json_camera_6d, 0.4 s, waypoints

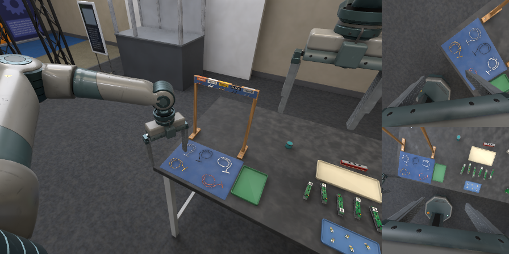R 277 -28 426, 0 78 62, 90 27 -34, 128. L -85 107 733, 0 78 62, 85 -33 41, 128. Camera 725, 0 -78 -63
{"right": {"position": [0.277, -0.028, 0.426], "rotation": [0.439, -0.561, 0.702, 0.899, 0.272, -0.344], "gripper": 0.128}, "left": {"position": [-0.085, 0.107, 0.733], "rotation": [-0.525, -0.531, 0.665, 0.851, -0.329, 0.409], "gripper": 0.128}}

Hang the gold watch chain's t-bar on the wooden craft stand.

{"right": {"position": [0.277, -0.028, 0.426], "rotation": [0.439, -0.561, 0.702, 0.899, 0.273, -0.343], "gripper": 0.128}, "left": {"position": [-0.070, 0.111, 0.762], "rotation": [-0.525, -0.521, 0.673, 0.851, -0.332, 0.407], "gripper": 0.096}}
